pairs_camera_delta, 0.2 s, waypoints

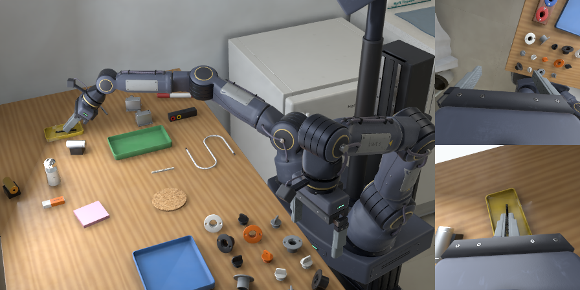R -508 -59 1967, -67 66 33, -15 -56 82, 5. L 193 171 1134, 4 82 57, -53 -46 71, 110. Base. Camera 1065, -4 -82 -57

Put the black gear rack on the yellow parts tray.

R: position x=+1 y=-1 z=-1 grip=-5 | L: position x=+0 y=+0 z=+0 rotation rx=+0.0 ry=+0.0 rz=+0.1 | base forward=+0 left=+0 turn_left=+0.0
